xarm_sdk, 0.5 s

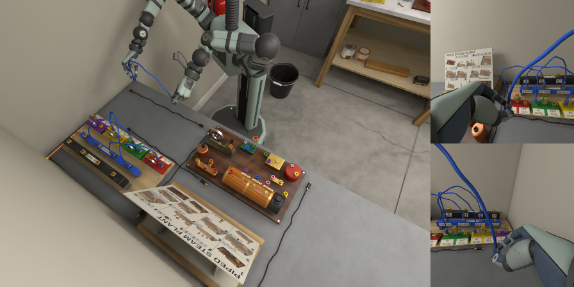R 594 -47 217, 13 64 -76, 99 -14 5, 3, tips 13 29 104, 13 50 105, 6 38 52, -8 37 46. L 500 258 277, 56 -30 -77, -52 -86 -4, 2, tips 13 -29 105, 13 -51 106, 5 -38 53, -9 -36 47. Base. Camera 644 927 994, -22 -47 -86, -87 50 -5
right.set_servo_cartesian([594.5, -47.1, 216.7, 176.0, -40.6, 84.8])
right.set_gripper_position(31)
right.move_thumb(12.7, 28.6, 103.9)
right.move_index(13.1, 50.5, 104.7)
right.move_middle(5.9, 37.7, 52.5)
right.move_ring(-8.4, 36.7, 46.3)
left.set_servo_cartesian([500.0, 258.0, 277.3, -177.1, -39.6, -33.0])
left.set_gripper_position(25)
left.move_thumb(12.8, -29.3, 104.7)
left.move_index(12.9, -50.6, 106.0)
left.move_middle(5.2, -38.1, 52.9)
left.move_ring(-8.7, -35.9, 46.8)
base.move(0.0, 0.0, 0.0)

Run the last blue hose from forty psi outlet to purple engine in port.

right.set_servo_cartesian([594.1, -47.3, 216.8, 175.8, -40.6, 84.9])
right.set_gripper_position(0)
right.move_thumb(13.7, 37.3, 101.4)
right.move_index(14.2, 41.4, 101.6)
right.move_middle(5.8, 37.8, 52.5)
right.move_ring(-8.3, 36.3, 46.6)
left.set_servo_cartesian([499.6, 257.9, 277.1, -177.1, -39.6, -33.0])
left.set_gripper_position(0)
left.move_thumb(14.8, -42.4, 100.6)
left.move_index(15.3, -37.1, 101.0)
left.move_middle(5.1, -37.6, 53.1)
left.move_ring(-8.7, -35.9, 46.7)
base.move(56.8, 13.6, -3.2)
